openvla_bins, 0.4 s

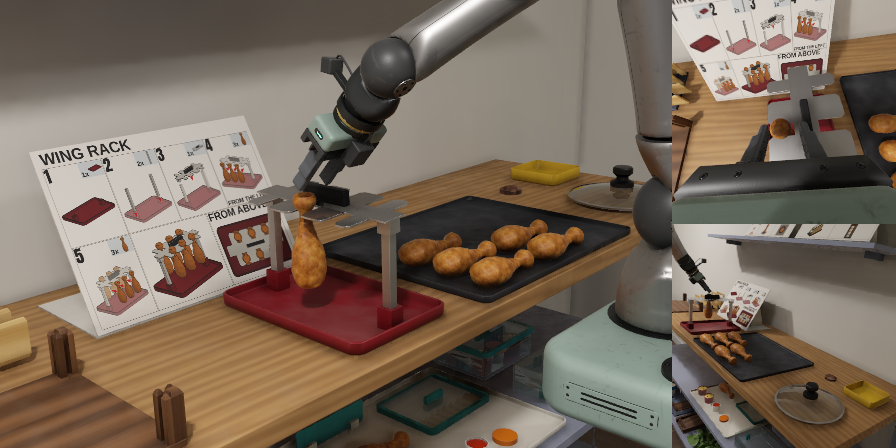R -31 -68 1237, -45 60 66, 72 -19 67, 43. Camera 514, -3 -96 -29

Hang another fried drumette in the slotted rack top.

175 121 165 86 157 137 99
